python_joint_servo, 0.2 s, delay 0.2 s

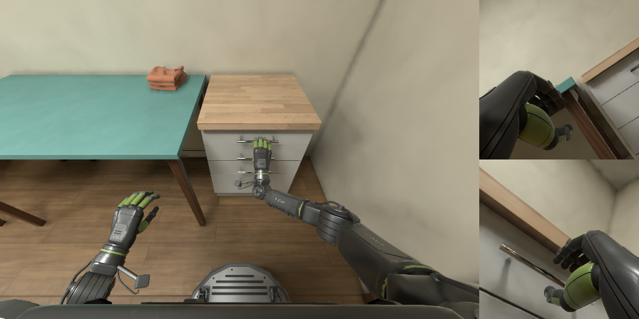R joints 43 11 -79 51 -87 -71 138, 654 -79 700, 99 -1 -15, 15 1 99, 37, tips 15 21 124, 21 73 126, 4 73 125, -13 73 122, -28 76 109. L joints -49 22 14 133 -7 10 32, 335 271 738, 83 -15 -54, -53 10 -84, 29, tips 15 -25 124, 21 -69 125, 4 -68 125, -12 -69 122, -27 -71 109. Torso joints 243. Base. Head 0 48. Camera 98 1 1210, 67 0 -74, 0 -100 0
right.servo_j([0.744, 0.198, -1.382, 0.896, -1.523, -1.239, 2.404])
right.gripper.move(0.037)
right.move_thumb(0.015, 0.021, 0.124)
right.move_index(0.021, 0.073, 0.126)
right.move_middle(0.004, 0.073, 0.125)
right.move_ring(-0.013, 0.073, 0.122)
right.move_little(-0.028, 0.076, 0.109)
left.servo_j([-0.859, 0.376, 0.251, 2.329, -0.121, 0.175, 0.555])
left.gripper.move(0.029)
left.move_thumb(0.015, -0.025, 0.124)
left.move_index(0.021, -0.069, 0.125)
left.move_middle(0.004, -0.068, 0.125)
left.move_ring(-0.012, -0.069, 0.122)
left.move_little(-0.027, -0.071, 0.109)
torso.move(0.243)
base.move(0.000, 0.000, 0.000)
head.move(0.001, 0.837)

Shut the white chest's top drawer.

right.servo_j([0.735, 0.211, -1.381, 0.924, -1.523, -1.245, 2.390])
right.move_index(0.021, 0.073, 0.125)
right.move_middle(0.004, 0.072, 0.125)
left.move_thumb(0.015, -0.024, 0.124)
left.move_ring(-0.012, -0.069, 0.121)
